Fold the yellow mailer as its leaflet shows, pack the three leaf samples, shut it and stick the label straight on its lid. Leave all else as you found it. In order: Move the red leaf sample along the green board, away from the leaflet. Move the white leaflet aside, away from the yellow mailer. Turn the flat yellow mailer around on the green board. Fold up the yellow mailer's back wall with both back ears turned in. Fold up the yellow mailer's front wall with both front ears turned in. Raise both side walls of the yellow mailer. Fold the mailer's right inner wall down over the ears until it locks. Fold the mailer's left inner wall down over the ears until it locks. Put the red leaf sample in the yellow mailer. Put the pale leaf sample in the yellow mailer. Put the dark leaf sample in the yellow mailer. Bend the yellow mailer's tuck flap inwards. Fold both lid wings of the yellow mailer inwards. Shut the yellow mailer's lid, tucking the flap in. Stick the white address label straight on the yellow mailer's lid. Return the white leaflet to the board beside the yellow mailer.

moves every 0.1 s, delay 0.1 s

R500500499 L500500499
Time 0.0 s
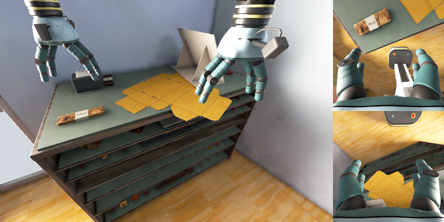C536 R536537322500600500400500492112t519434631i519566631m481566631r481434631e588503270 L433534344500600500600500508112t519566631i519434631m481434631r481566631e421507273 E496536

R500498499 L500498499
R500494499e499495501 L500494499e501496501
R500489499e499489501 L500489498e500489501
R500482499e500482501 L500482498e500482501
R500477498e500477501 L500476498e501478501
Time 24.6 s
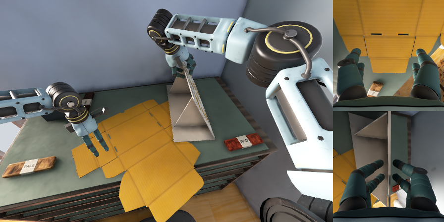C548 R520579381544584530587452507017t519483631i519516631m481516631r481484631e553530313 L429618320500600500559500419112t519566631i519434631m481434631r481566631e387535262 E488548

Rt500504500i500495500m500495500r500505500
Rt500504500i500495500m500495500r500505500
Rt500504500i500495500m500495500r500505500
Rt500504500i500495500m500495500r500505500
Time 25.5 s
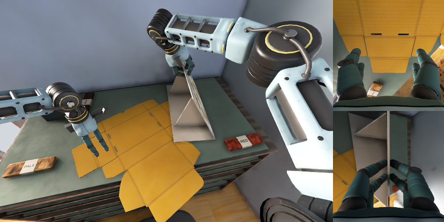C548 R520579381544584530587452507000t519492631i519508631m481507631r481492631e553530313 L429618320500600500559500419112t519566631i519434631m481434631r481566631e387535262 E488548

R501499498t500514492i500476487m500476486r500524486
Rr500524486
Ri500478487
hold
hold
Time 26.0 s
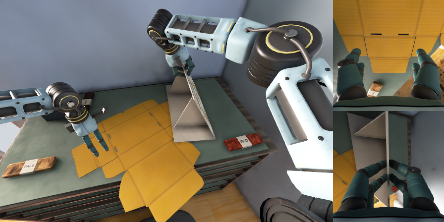C548 R520579381544584530587452507000t519493630i519506630m481506631r481493631e553530313 L429618320500600500559500419112t519566631i519434631m481434631r481566631e387535262 E488548

R511494499500500502500
R521490500499500504500
R530486501499500506500
R533485501499500507500
R533484501499500508500
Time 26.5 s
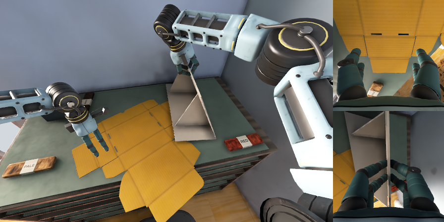C548 R525576381541586530589455508000t519493630i519506630m481506631r481493631e559529313 L429618320500600500559500419112t519566631i519434631m481434631r481566631e387535262 E488548

R532483501499500508500
R527480502
R524478503500500503500
R529480507500497502500
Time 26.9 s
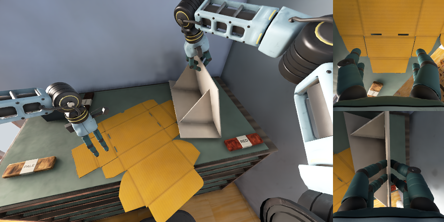C548 R535571382533590529593463508000t519493630i519506630m481506631r481493631e570527311 L429618320500600500559500419112t519566631i519434631m481434631r481566631e387535262 E488548

R537483511500494501500
R547489515500492500500
R553494518500490500500
R556497519500490500500
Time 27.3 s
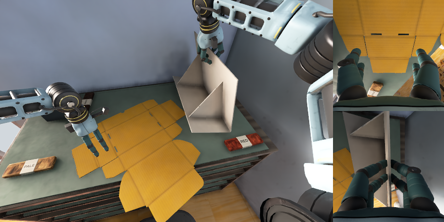C548 R547565386530590530593465513000t519493630i519506630m481506631r481493631e577526309 L429618320500600500559500419112t519566631i519434631m481434631r481566631e387535262 E488548

R557498520501489500500
R556499520501489499500
R555500519501489499500
R551501517500490499500
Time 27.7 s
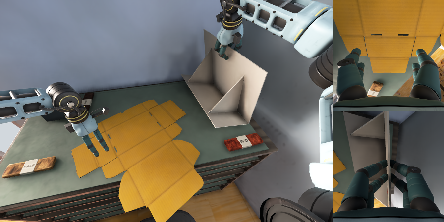C548 R565565394526590534590465525000t519493630i519506630m481506631r481493631e584529306 L429618320500600500559500419112t519566631i519434631m481434631r481566631e387535262 E488548

R545502515500491500500
R536504512501493500500
R527507509501495500500
R516509505
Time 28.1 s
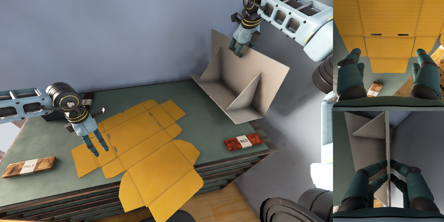C548 R581566400522591536587465534000t519493630i519506630m481506631r481493631e587532306 L429618320500600500559500419112t519566631i519434631m481434631r481566631e387535262 E488548

R507511501501499499500
R497512497501500498500
R490512494501500497500e504500498
R484510492502500496500
